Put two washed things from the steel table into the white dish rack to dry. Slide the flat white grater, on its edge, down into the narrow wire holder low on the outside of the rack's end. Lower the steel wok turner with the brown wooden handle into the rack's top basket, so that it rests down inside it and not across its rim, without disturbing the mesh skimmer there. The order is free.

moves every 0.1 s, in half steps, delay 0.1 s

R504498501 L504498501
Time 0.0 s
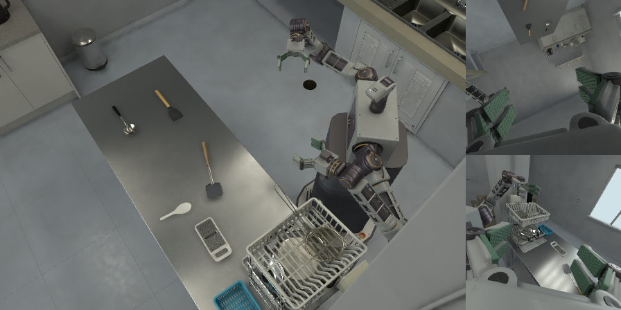C559 R551847571482530406403509522112e605912662 L553847461430520568429489430112e656904381

R503492502 L504492501
R503482502e498484499 L503482502e497482498
R502474501e500476500 L502472501e498472499
R504474501e501476498 L502474501e502472501
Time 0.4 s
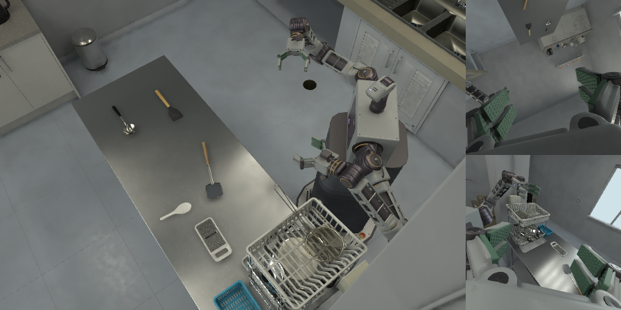C559 R551844571482530406403509522112e605909662 L553844461429520568429489430112e655901381

R504488501e501492498 L504488501
hold
hold
hold
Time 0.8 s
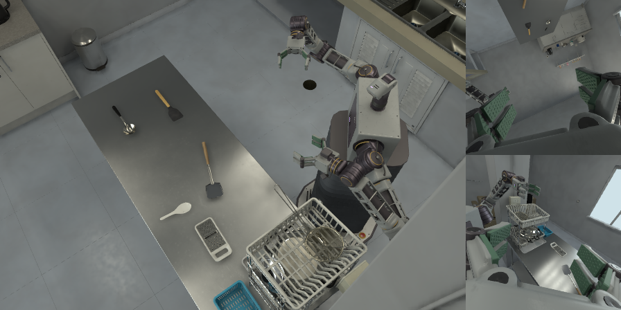C559 R551843571482530406403509522112e605908662 L554843461430520568429489430112e656899381

hold
hold
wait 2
L504494501499500502500
L503494500497498500500e501488498
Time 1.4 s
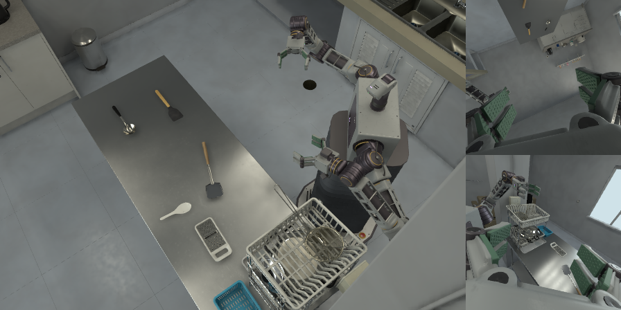C559 R551843571482530406403509522112e605908662 L553842461430520568429489430112e656900381

L502492501497498500500e500486497
L502492501497498500500e504484498
L503490502496498502500e501484498
L503490502494498501500e502484497
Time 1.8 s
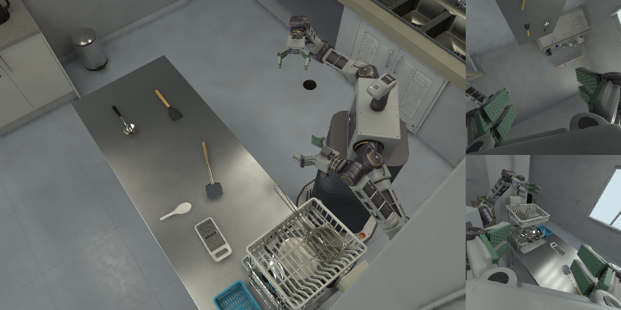C559 R551843571482530407403509522112e605908662 L553841461428521567430487429112e656897381

L503490502493498503500e501480498
L503488502493498503500e501478498
L503488502493498503500e503476500
L502486504493496503500e503474500
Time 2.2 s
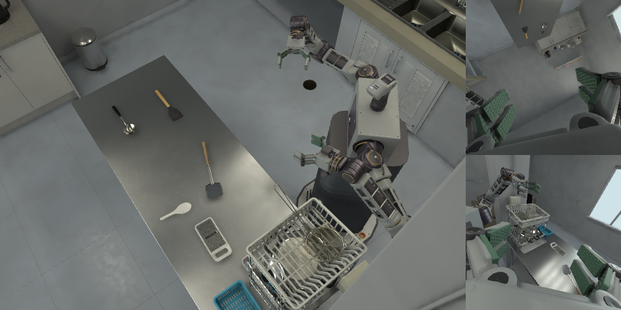C559 R551843571482530407403509522112e605908662 L553840461427522565432483429112e657894381

L503486507493496503500e498474499
L501482508493498503500e500470497
L501486508490498503500e499470502
L503482510490498503500e497466500
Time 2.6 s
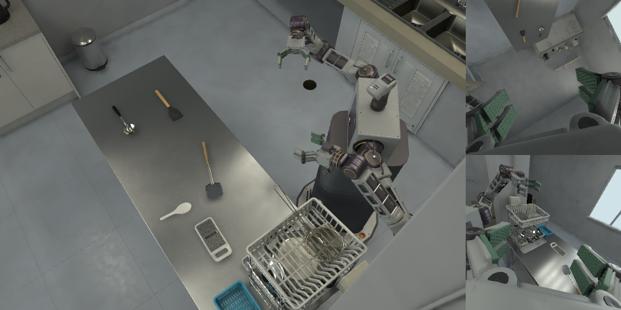C559 R551843571482530407403509522112e605908662 L553838462425525562433479428112e658888381

L504484512490498503500e496470499
L504478515490500503500e493464500
L503482517489500505500e499464502
L504482518489500505500e496466502
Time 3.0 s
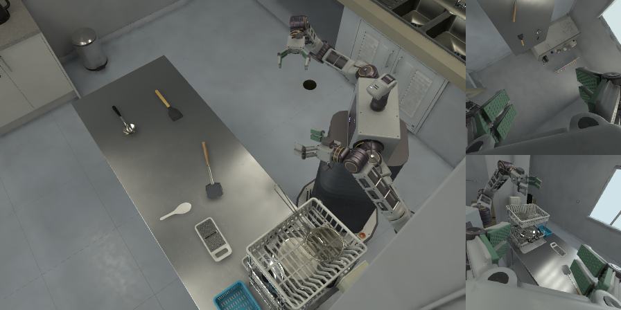C559 R551843571482530406403509522112e605908662 L553834465424528559435471430112e657880381

L503480520490500503500e492464501
L504482522490502503500e492466501
L504480522491502506500e490468503
L504482525491502506500e489470502
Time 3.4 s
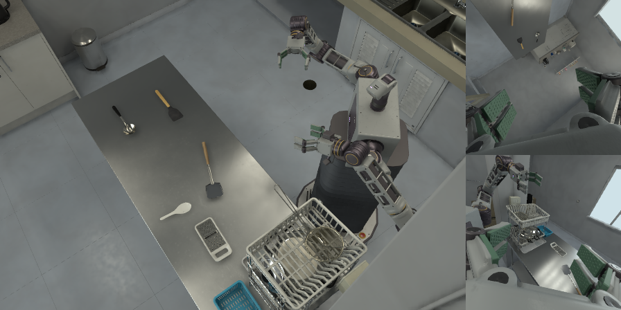C559 R551843571482530406403509522112e605908662 L553831468424530557435465432112e656874381

L506482526492502504500e483468503
L505482528492504504500e485466504
L506482529492504504500e485468504
L506482529492504504500e482470504
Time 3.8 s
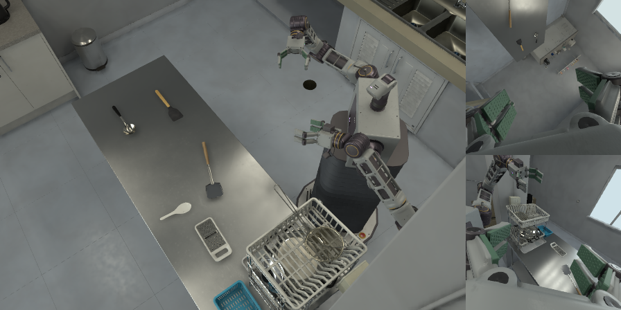C559 R551843571482530406403509522112e605908662 L553827474424532556435458436112e653866382

L506484529492506504500e480472503
L507484532492506504500e480472503
L508484530492506504500e482472504
L508486530494506505500e480478503
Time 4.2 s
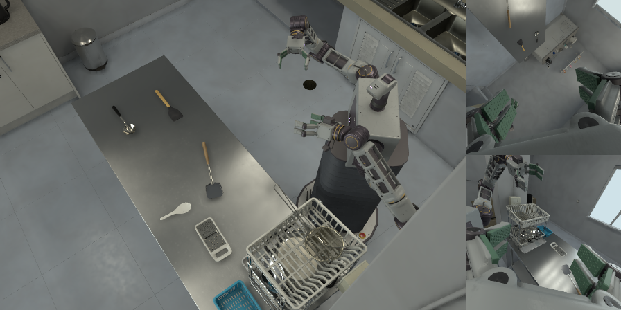C559 R551843571482530406403509522112e605908662 L554824480425533557435453440112e651861383

L508486530495506504500e479478502
L509488529495506504500e477478505
L509488526495506504500e480482503
L509488526495506504500e480484503
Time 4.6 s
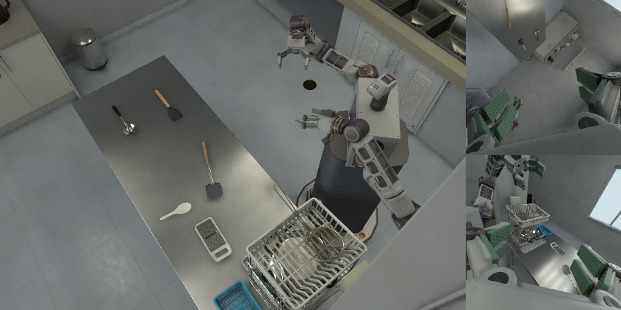C559 R551843571482530406403509522112e605908662 L555822487426534558434448446112e646856384

L509488526496506502500e480482503
L508490523498506503500e480486503
L508490520498506503500e483488503
L509492519e483488503
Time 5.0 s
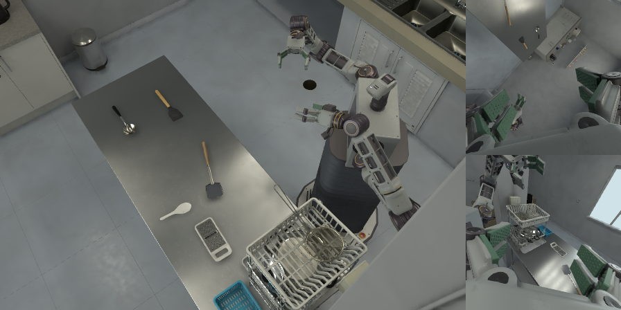C559 R551843572482530406403509522112e605908662 L556820491428534560433446449112e644853385

L510492517499504502500e485488504
L508492516498504503500e486490502
L508492513499504502500e488492504
L506494512499504502500e489494502
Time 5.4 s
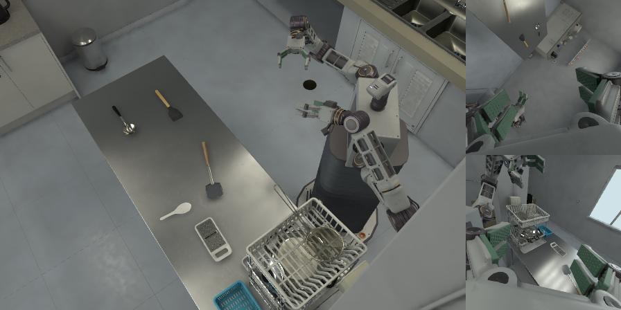C559 R551843571482530406403509522112e605908662 L557819495429534561432444453112e641851385

L506494509e490494503
L505494506499502502500
L505496503
hold
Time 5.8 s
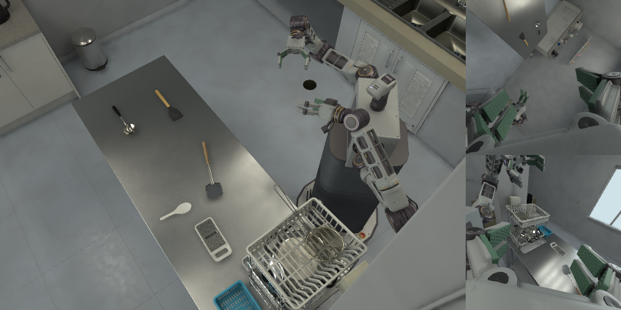C559 R551843572482530406403509522112e605908662 L557818497430534562432443454112e640850386

hold
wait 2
L504496501
L507494500
hold
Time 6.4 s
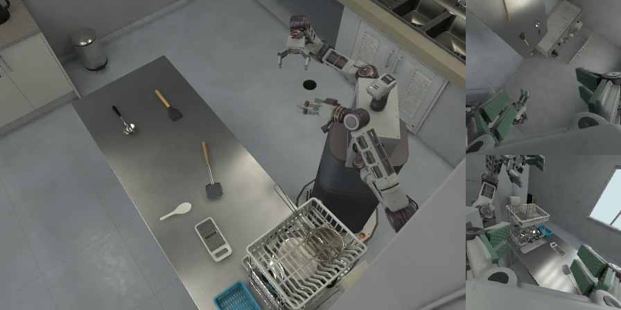C559 R551843571482530406403509522112e605908662 L558818497430534562432443454112e640850386

hold
L503498500
hold
L504498501500502500500
L508496503502504501500
L513492506506508502500e500504497
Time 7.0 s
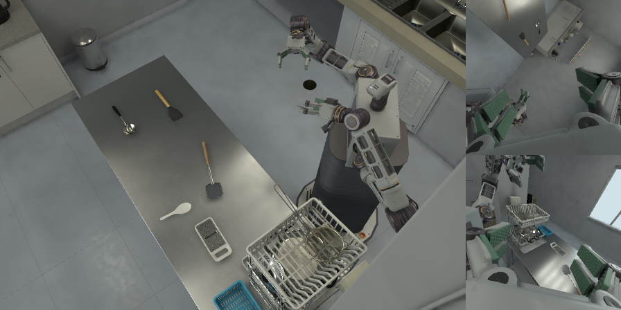C559 R551843572482530406403509522112e605908662 L558818497430534563431443455112e639850386

L519488508508512503500e505508496
L525484510511516505500e509514494
L530480514515520506500e507520493
L532472513519522508500e506522492
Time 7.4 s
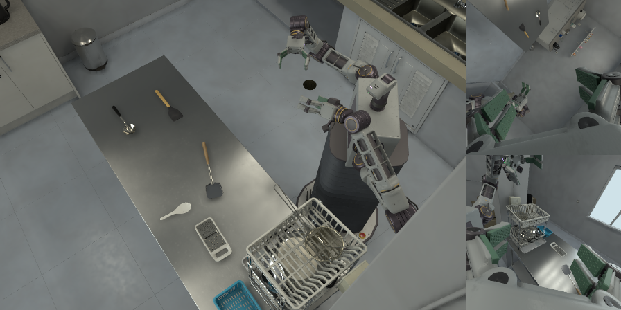C559 R551843572482530406403509522112e605908662 L562816499436528572429444458112e641854384

L532468510520522509500e504524491
L533466506522520511500e504526491
L531464505522518511500e503526490
L529464501522516511500e502522494
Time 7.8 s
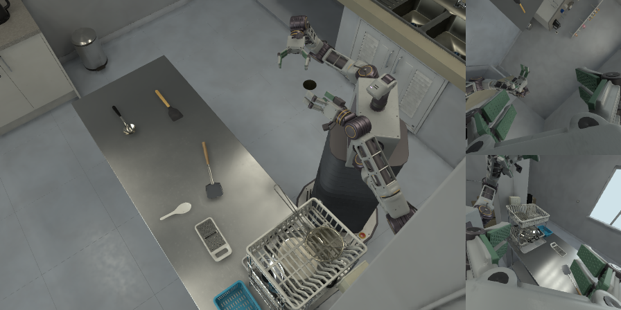C559 R551843571482530406403509522112e605908662 L568809501447512584426445461112e642859382

L524468500520512509500e499520494
L520472497517510507500e496516495
L514480498511506505500e495510497
L508488499506504502500e497504498
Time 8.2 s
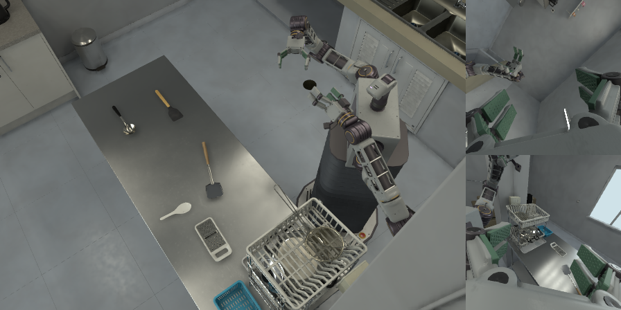C559 R551843571482530406403509522112e605908662 L572803501454498589426446460112e643863381

hold
hold
hold
L514488500504504501500
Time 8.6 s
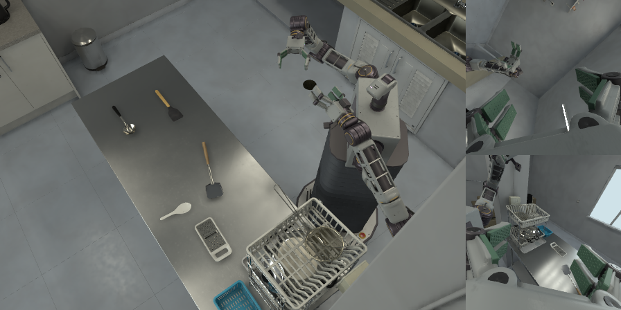C559 R551843571482530406403509522112e605908662 L572803501455496589426446460112e643863381

L524478500509508501500
L533472499512510501500
L536470498513512502500
L538468498515514503500
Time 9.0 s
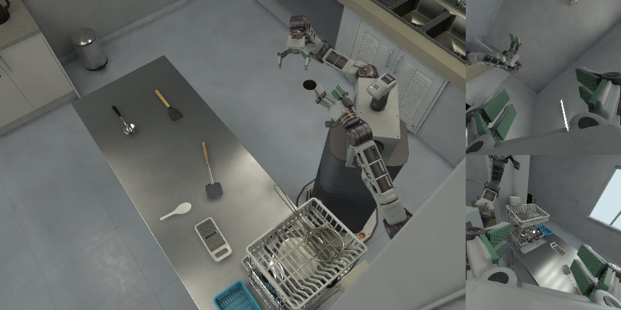C559 R551843571482530406403509522112e605908662 L576799501459491591424448461112e640865380

L538468498513514502500
L540468496514514500500
L541466495514514500500
L542466493515514503500
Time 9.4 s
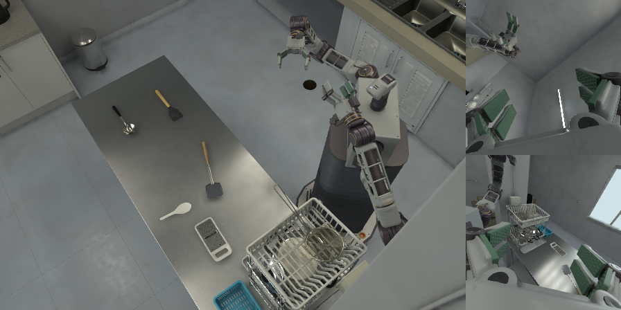C559 R551843571482530406403509522112e605908662 L584792500469480593420452464112e633871378

L542468493515514503500
L543470491513514502500
L544468490514514500500
L545468488514514500500
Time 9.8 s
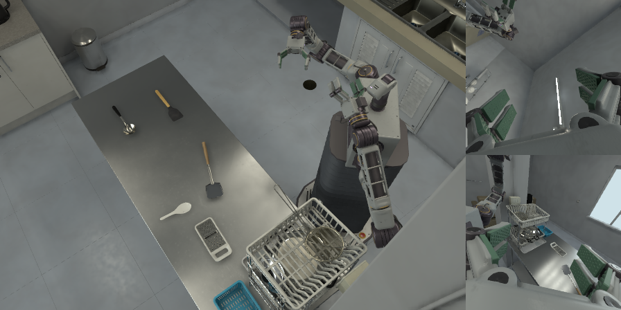C559 R551843571482530406403509522112e605908662 L593786498479470593417454467112e627874378

L547470489513514502500
L541474490512512504500
L533480492509508501500
L521488495
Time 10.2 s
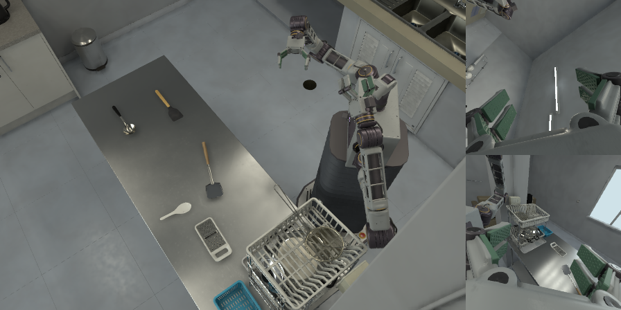C559 R551843571482530406403509522112e605908662 L601780496488462592415456470112e623877378

L510494500503502500500
L504498501502502501500
hold
hold
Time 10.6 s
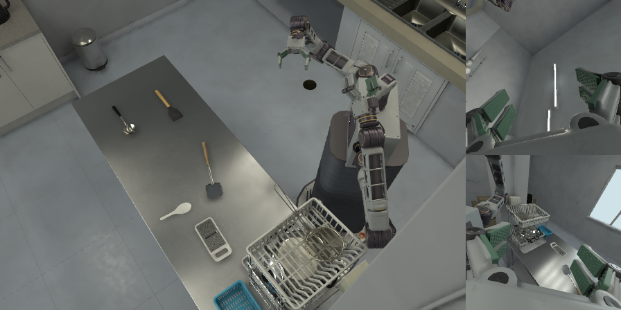C559 R551843571482530406403509522112e605908662 L602779496489460591415457471112e622877378

L517490497503502502500
L532484493508504503500
L541480490510504503500
L544478490510504503500
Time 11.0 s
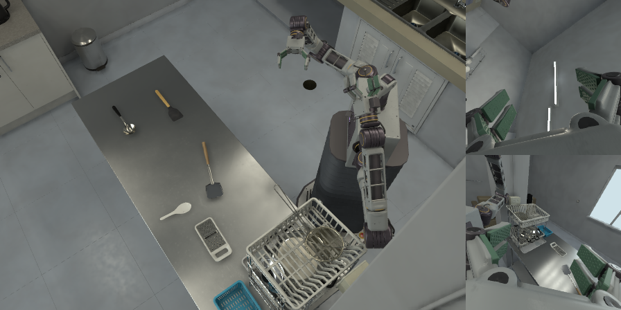C559 R551843571482530406403509522112e605908662 L605778495491458590415457471112e622877378

L545478488509504504500
L544480487509506504500
L543482488510506503500
L543482488510506503500
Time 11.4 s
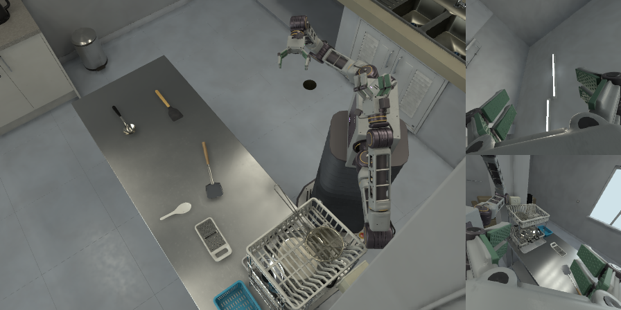C559 R551843571482530406403509522112e605908662 L614773492495451587414457471112e622878378

L544482487509506504500
L545482485509508504500
L545484485509508504500
L543484484509506504500
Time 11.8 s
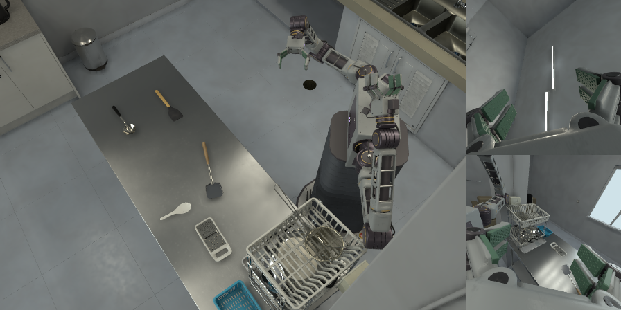C559 R551843571482530406403509522112e605908662 L622770490500445584414457472112e622879378

L544484482509506504500
L544484482509508504500
L543484481508508503500
L539482479508510503500
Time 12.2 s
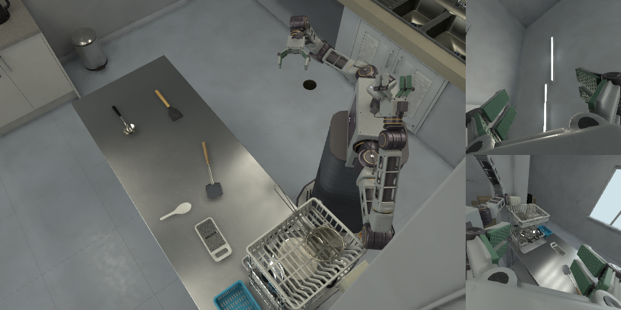C559 R551843571482530406403509522112e605908662 L630768486505440580414457473112e621880378

L535480475508510503500
L531478473505510503500
L524474470503510502500
L515470469503512502500
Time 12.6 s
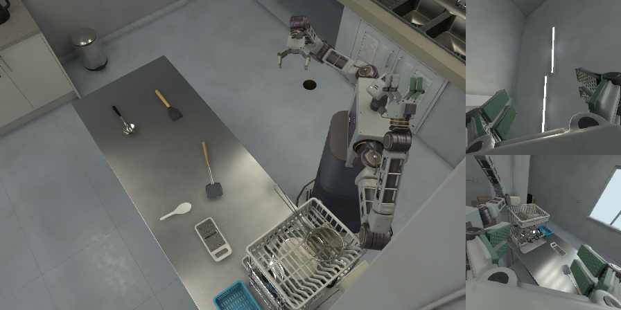C559 R551843571482530406403509522112e605908662 L638763480512436576413456478112e618881378

L506468475505512503500
L498466482508512503500e456486510
L496466492510512503500e449484513
L497466500512512501500
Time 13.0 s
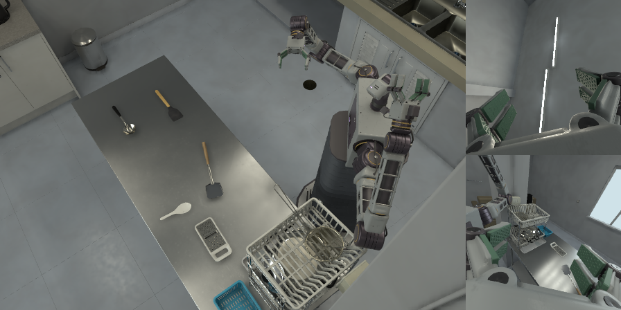C559 R551843571482530407403509522112e605908662 L638758475519434573412456483112e613879379

L499464509514514500500
L500458514517514500500
L503458524518516498500
L505462531518516498500
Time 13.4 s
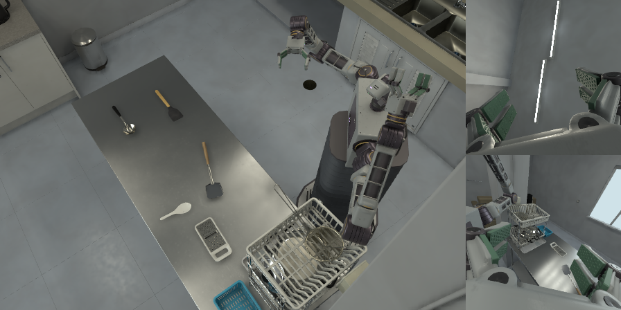C559 R551843571482530407403509522112e605908662 L637750476527426562410457488112e596870386

L504464540518516498500
L504468547518516498500
L503476544516514499500
L503484534511510498500
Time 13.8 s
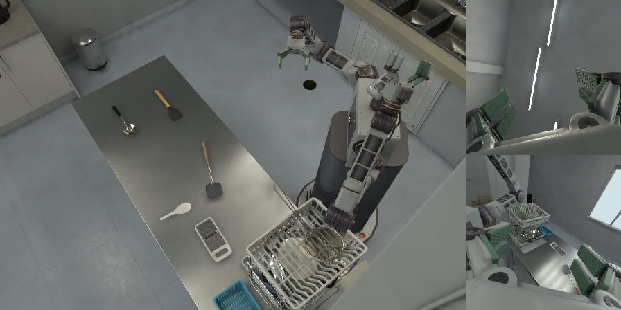C559 R551843571482530407403509522112e605908662 L637743483532420550409459493112e583862396

L504490518506506499500
hold
hold
hold
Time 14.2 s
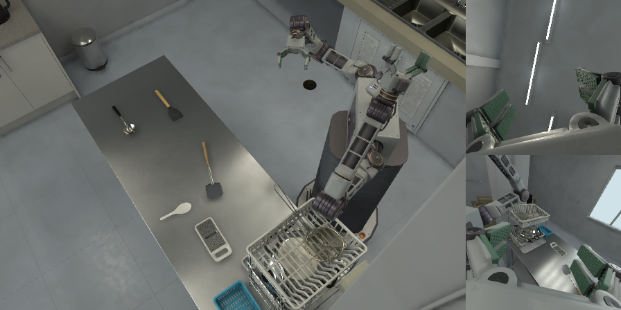C559 R551843572482530406403509522112e605908662 L637741489533417545408461495112e576858403

hold
hold
L500498503
hold
